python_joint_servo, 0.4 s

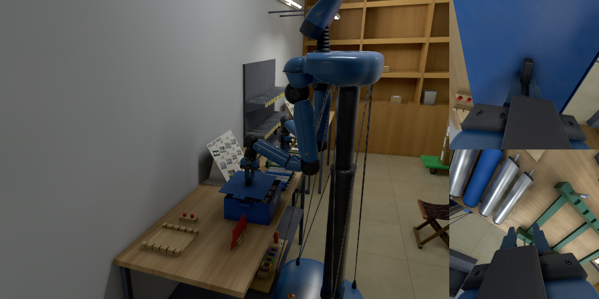R joints 28 -7 121 0 -113 -87, 343 -357 993, 1 -1 -100, 85 -52 1, 36. L joints 8 -18 133 0 -113 -88, 312 250 1009, 4 1 -100, -98 -17 -4, 17. Torso joints 824. Base. Camera -425 1724 1700, 49 -82 -30, -86 -51 -2
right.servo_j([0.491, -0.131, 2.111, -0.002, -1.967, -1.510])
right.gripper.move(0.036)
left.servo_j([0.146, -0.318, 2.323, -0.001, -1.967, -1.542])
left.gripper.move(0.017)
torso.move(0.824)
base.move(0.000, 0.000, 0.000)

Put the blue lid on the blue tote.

left.servo_j([0.148, -0.386, 2.346, 0.004, -1.958, -1.520])
left.gripper.move(0.000)
